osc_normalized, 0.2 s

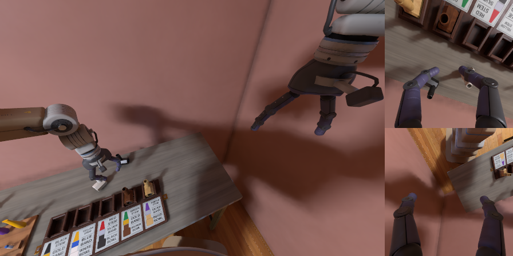R 345 -192 448, 0 0 -100, 0 100 0, 126, tips 0 -74 146, 0 74 147. L 342 399 119, 0 -3 -100, -81 58 -2, 39, tips 0 28 146, 0 -27 146. Base. Head 6 43. Camera 98 11 655, 73 7 -68, 10 -99 0

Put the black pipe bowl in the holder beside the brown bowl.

[0.000, 0.000, 0.000, 0.000, 0.000, 0.000, -1.00, 0.000, 0.000, 0.000, 0.000, 0.000, 0.000, 0.140, 0.104, -0.020, 0.002, -0.005, -0.219, 0.38, 0.000, 0.000, 0.000, 0.000, 0.000, 0.000, 0.000, 0.000, 0.000, 0.000, 0.000]
